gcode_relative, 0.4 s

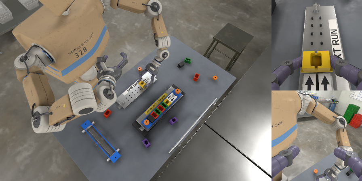R 337 -89 497, -42 87 -27, 84 48 23, 55, tips 0 -36 146, 0 35 147. L 388 102 49, -19 -74 -65, -97 25 0, 34, tips 0 25 145, 0 -26 146. Base. Camera 646 -454 1062, -23 42 -88, 87 49 0

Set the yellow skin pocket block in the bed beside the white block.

T1 G91 G1 X0.0 Y0.0 Z0.0 A0.0 B0.0 C0.0 S55.2
T2 G91 G1 X-0.1 Y2.3 Z-13.9 A0.0 B0.0 C0.0 S19.6
